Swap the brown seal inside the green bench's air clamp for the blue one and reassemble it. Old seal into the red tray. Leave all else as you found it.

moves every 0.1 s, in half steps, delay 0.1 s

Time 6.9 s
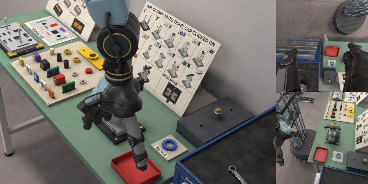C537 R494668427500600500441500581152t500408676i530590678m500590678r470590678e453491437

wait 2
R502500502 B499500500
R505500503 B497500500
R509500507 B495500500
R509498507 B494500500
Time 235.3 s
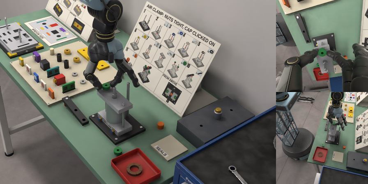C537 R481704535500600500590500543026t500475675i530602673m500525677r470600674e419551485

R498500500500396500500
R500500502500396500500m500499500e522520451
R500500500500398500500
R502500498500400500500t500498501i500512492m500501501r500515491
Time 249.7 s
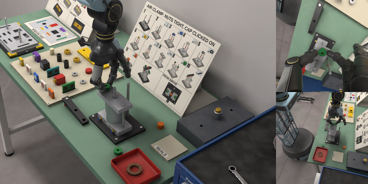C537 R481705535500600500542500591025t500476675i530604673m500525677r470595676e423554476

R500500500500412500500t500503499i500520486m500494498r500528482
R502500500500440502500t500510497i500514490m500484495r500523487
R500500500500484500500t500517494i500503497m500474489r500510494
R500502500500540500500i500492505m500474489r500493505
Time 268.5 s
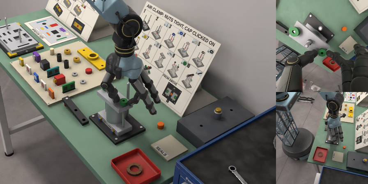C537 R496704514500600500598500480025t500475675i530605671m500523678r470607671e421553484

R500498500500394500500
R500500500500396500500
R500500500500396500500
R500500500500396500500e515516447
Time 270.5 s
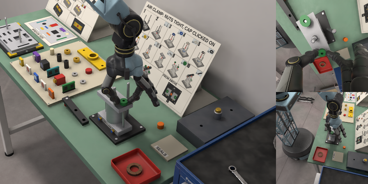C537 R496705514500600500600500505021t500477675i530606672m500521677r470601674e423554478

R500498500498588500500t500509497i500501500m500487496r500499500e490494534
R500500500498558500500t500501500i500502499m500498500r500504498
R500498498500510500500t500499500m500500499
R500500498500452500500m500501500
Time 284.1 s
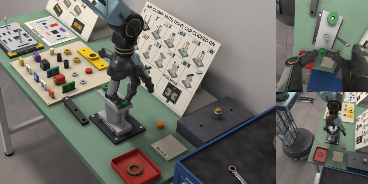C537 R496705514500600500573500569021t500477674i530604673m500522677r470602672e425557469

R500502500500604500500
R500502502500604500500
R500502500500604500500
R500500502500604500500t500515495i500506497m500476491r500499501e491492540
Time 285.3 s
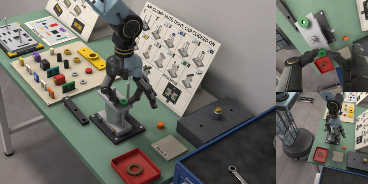C537 R496705514500600500598500519026t500475675i530603674m500524677r470598675e422554479

R500500498500396500500t500501500
R500500500500396500500t500501500
R500500500500396500500e515518449
R500500500500398500500
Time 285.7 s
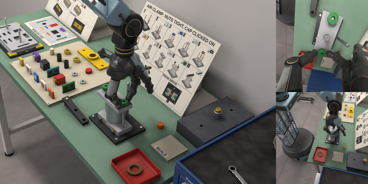C537 R496705514500600500558500581026t500475675i530606671m500524677r470601673e425556469

R500500500500400500500t500498501i500504498m500502501r500508496
R500500500500420500500t500505499i500517487m500491498r500521486
R500500500500450500500t500512496i500513490m500480493r500513492
R500502500500502500500t500518493i500505496m500472488r500499501
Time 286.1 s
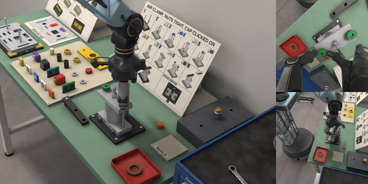C537 R496705514500600500498500600024t500475675i530615665m500523677r470614666e427560460

R500502500500556500500i500495504e495492521
R498500500500590500500t500517494i500492506m500473489r500492505
R500500500500600500500i500492506r500492505
R500500500500602500500r500492505
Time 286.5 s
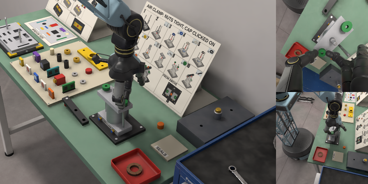C537 R496705514500600500538500592021t500477674i530612667m500521677r470608670e427559463

R500500500500602500500i500496503r500492505
R500500500500602500500e490488542
R500500500500604500500
R500500500500604500500
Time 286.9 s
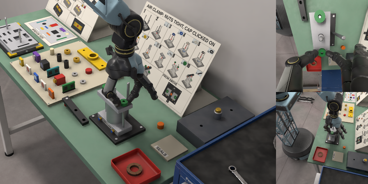C537 R496705514500600500591500542021t500477675i530608670m500521677r470600675e424555473

R500500500500604500500
R500500500500604500500
R500500500500590500500t500509497m500485495
R500500500500558500500t500501500m500499500
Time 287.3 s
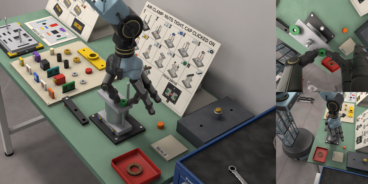C537 R496705514500600500595500469021t500477675i530607671m500521677r470599675e422553483

R500500500500510500500t500499500m500501500e500500500
R500502500500452500500e507504475
R500502500500412500500t500499499m500500499
R500500498500396500500
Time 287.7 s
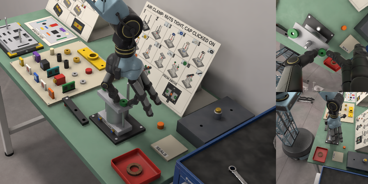C537 R496705514500600500597500475025t500475675i530607671m500524677r470599675e421553484

R500498500500394498500
R500500500500396498500t500501500e513510450
R500500500500396500500m500499500
R500500498500396502500
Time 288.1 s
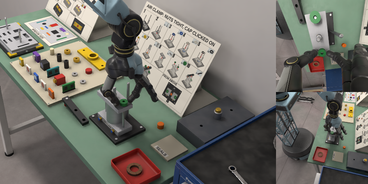C537 R496705514501600500587500549026t500475675i530607671m500524677r470599675e423555475

R500500500500396500500
R500500500500398500500m500498500
R500500500500400500500e513522448
R500500500500412500500t500500501i500517486r500525482
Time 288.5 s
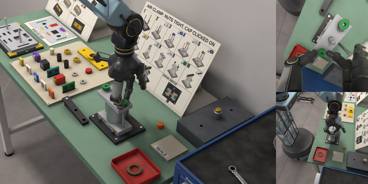C537 R496705514500600500530500595026t500475675i530607671m500524677r470599675e426558465

R500502500500440500500t500507498i500515489m500487496r500521486
R500500500500484500500t500514495i500508493m500477491r500510493
R500502500500540500500t500517494i500498501m500474489r500493505
R500500498500582500500t500517494i500492506m500474489r500492506
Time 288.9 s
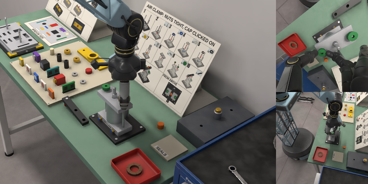C537 R496705514500600500500500600021t500477675i530618663m500521677r470616664e428561459

R498500500500600500500i500492506r500492505
R500500500500602500500i500492505r500492505e488482544
R500500500500602500500i500492505r500492505
R500500500500602500500i500492505r500492505
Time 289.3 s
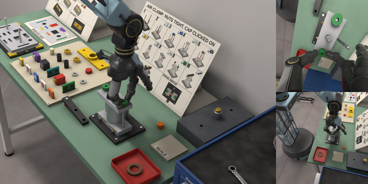C537 R496705514500600500565500576021t500477675i530608669m500521677r470606671e425557468

R500500500500604500500i500492505r500494503
R500500500500604500500
R500500500500604500500e489490540
R500500500500604500500r500497501
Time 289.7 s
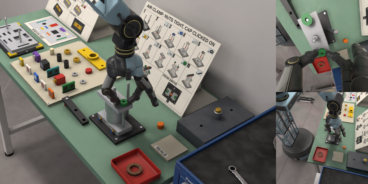C537 R496705514500600500599500511021t500477675i530600674m500521677r470599675e423554478

R500500498500596500500
R500500500500558500500i500499500r500497501
R500500500500522500500
hold
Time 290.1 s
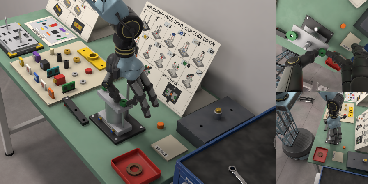C537 R496705514500600500591500459021t500477675i530599675m500521677r470595676e421553485

Ri500497501
R500500500498502500500t500512496i500498501m500481493
R500500500500510500500t500503499i500500501m500494498
R500500500500508500500t500499500i500502499m500501500
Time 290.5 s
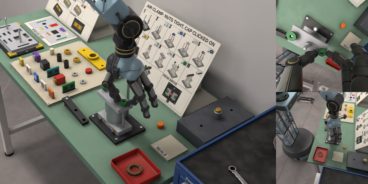C537 R496705514500600500590500457021t500477675i530597676m500521677r470595676e421553485

R500500500500470498500
R500502500500424498500t500499500
R500502500500402500500e512510454
R500500500500398500500t500499501i500514492m500501501r500516491
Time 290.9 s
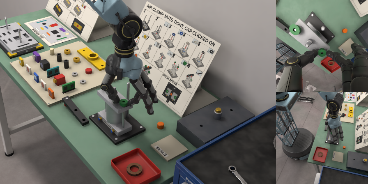C537 R496705514500600500599500488025t500475675i530599675m500523677r470595676e422553483

R500498500500420500500t500507498i500523485m500489497r500526484
R500500500500452500500t500514495i500514491m500479492r500517490
R500502500500508500500t500518493i500498501m500472488r500500501
R500500500500562500500m500474489r500492505
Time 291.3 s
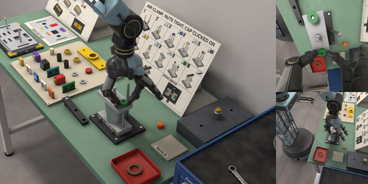C537 R496705514500600500594500535022t500477675i530616664m500521677r470615664e423555475

R498500500500594500500t500517494i500492505m500474489r500492505
R498500502500604500500i500492505r500492505e491492540
R500500500500590500500i500492505r500492505
R500500500500550500500i500492505r500492505
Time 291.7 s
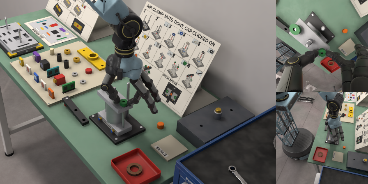C537 R496705514500600500596500471021t500477675i530606671m500522677r470605671e422553482

R500500502500516500500i500493504r500494503
hold
hold
Rt500510496m500484494
Rt500502499i500501499m500497499r500501500
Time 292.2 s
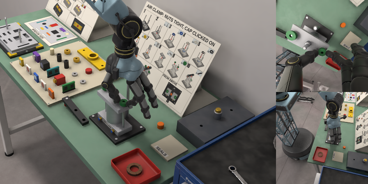C537 R496705514500600500591500458021t500477675i530598675m500521677r470598675e421553485

Rt500499500m500501500
Ri500502499
Rt500499500
Rt500499500m500500499
R500498500t500499500
R500490500t500499500
R500476500
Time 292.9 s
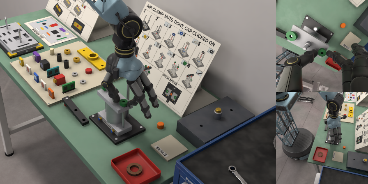C537 R496705514500600500591500458026t500474675i530600674m500524677r470599675e421553485

R500460500m500500501
R493442505500496500500t500498500i500511494m500503501r500512493
R476418515502484500500t500497500i500516490m500503501r500515491
R449410529504470499500t500497501i500516490m500503501r500515490
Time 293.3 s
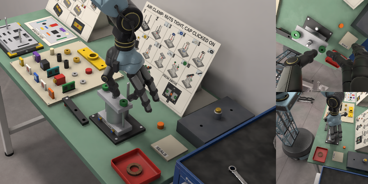C537 R496697514500600500591500459027t500473675i530602673m500524677r470601674e416549484

R419428545506456499500i500512491r500512491
R397462558506444499500i500510492r500511491
R388496564506440501500i500507494r500509493
R390526564506440501500i500505496r500506495
